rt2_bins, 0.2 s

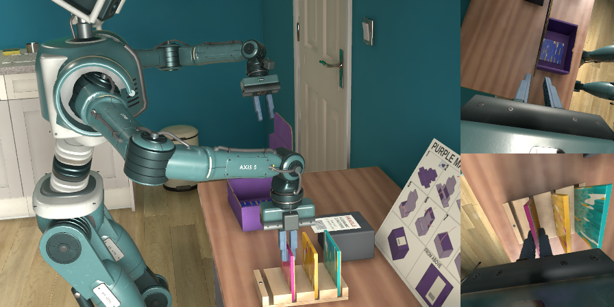R 435 -425 856, 0 0 -100, 100 -2 0, 9. L 518 191 996, 5 -50 -86, -100 -5 -3, 26. Base. Camera 152 -1653 1520, 13 94 -32, 99 -15 -5

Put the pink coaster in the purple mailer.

0 128 129 134 128 128 128 255 128 128 128 128 128 128 195 128 128 128
